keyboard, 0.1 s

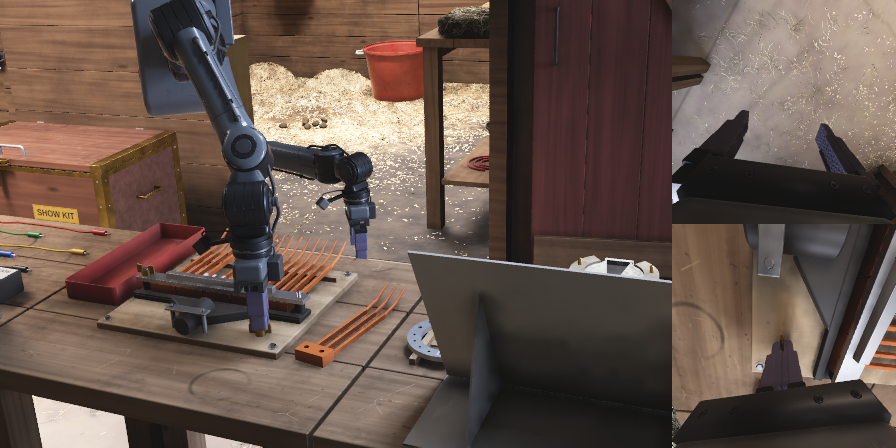R -166 672 1355, 0 100 0, 12 0 99, 3. L 8 862 2124, 0 100 0, -11 0 99, 94. Base. Camera 1561, -2 35 94, 100 6 0

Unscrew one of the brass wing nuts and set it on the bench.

R> z29
